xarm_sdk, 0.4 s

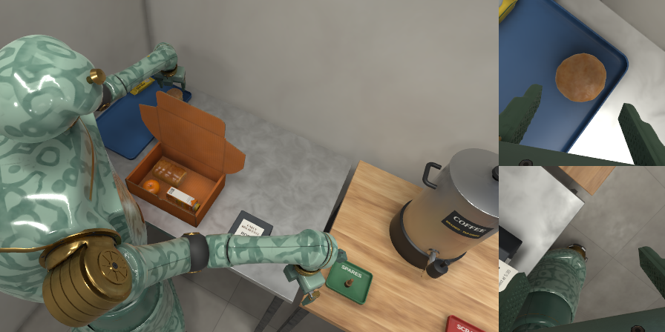R 458 -302 223, 0 0 -100, 0 -100 0, 110. L 420 602 108, 15 27 -95, 87 -49 0, 78. Base. Camera 132 -477 1144, 32 48 -81, 90 -42 11
right.set_servo_cartesian([457.6, -302.3, 223.2, -180.0, 0.0, 0.0])
right.set_gripper_position(850)
left.set_servo_cartesian([420.1, 602.0, 107.9, -180.0, -17.7, 60.6])
left.set_gripper_position(603)
base.move(0.0, 0.0, 0.0)

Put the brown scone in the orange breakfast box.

right.set_servo_cartesian([457.7, -302.3, 223.1, -180.0, 0.0, 0.0])
left.set_servo_cartesian([430.1, 619.5, 48.3, -179.9, -17.7, 60.6])
left.set_gripper_position(572)
base.move(0.0, 0.1, 0.0)
